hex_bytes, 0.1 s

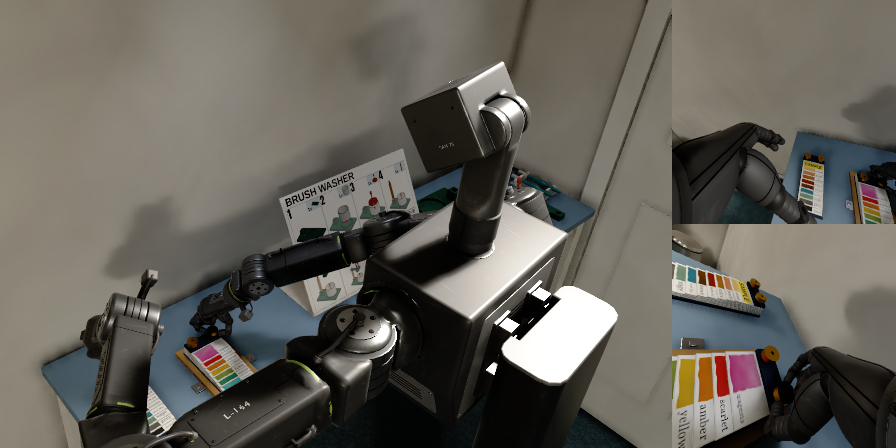R -187 1115 1113, 0 100 0, -99 0 12, 14, tips 15 21 91, 15 58 92, 5 37 59, -8 35 51, -18 34 46. L -276 826 805, 25 81 53, 97 -18 -18, 81, tips 12 11 103, 20 -89 104, 5 -90 106, -8 -34 55, -18 -33 50. Base. Camera 1157, 5 58 81, 100 -8 0

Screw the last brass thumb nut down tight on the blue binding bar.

800800800800800800D9F7CD81380182C7E9801800800800800800800800800800800800800800800800000800800800800800800800800800800800800800800800800800800
